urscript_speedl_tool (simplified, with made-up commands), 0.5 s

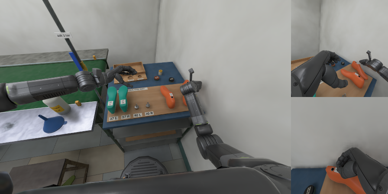R 352 502 567, 0 58 82, 100 0 0, 0, tips 16 47 119, 21 58 123, 4 59 123, -12 69 121, -27 80 110. L -70 343 418, 82 58 4, -19 34 -92, 70, tips 15 -5 125, 21 -89 126, 4 -89 125, -13 -90 122, -28 -91 108. Base. Head -5 50. Camera 1456, 0 77 64, 100 0 0

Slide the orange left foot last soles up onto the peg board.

right: speedl(in_tool([0.000, 0.001, 0.000, 0.00, 0.00, 0.00]), a=5)
right: rq_move(254)
right: set_thumb([0.000, 0.018, 0.000])
right: set_index([0.000, -0.016, 0.001])
right: set_middle([0.000, -0.016, 0.001])
right: set_ring([0.000, -0.014, 0.000])
right: set_little([0.001, -0.010, 0.000])
left: speedl(in_tool([0.000, 0.000, 0.000, 0.00, 0.00, 0.00]), a=5)
left: rq_move(70)
left: set_thumb([0.000, 0.000, 0.000])
left: set_index([0.000, 0.000, 0.000])
left: set_middle([0.000, 0.000, 0.000])
left: set_ring([0.000, 0.000, 0.000])
left: set_little([0.000, 0.000, 0.000])
set_base([0.000, 0.000, 0.000])
set_head([0.00, 0.00])
